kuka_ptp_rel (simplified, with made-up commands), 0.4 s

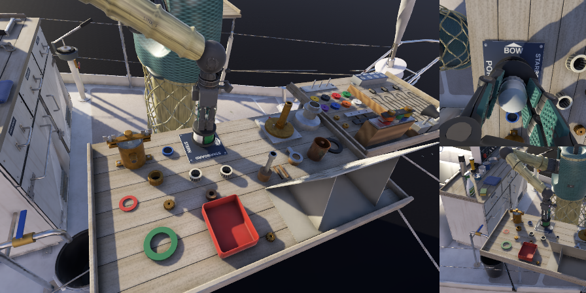R joints 133 41 45 125 -70 -63 -2, 591 -163 120, 0 0 -100, 93 -37 0, 39. Torso joints 617. Base. Camera 1131 -471 629, -57 41 -71, 48 87 12

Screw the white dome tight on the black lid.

PTP_REL {A1 4.01, A2 -3.52, A3 -5.34, A4 0.06, A5 3.03, A6 4.60, A7 43.69}
GRIP(29.4)
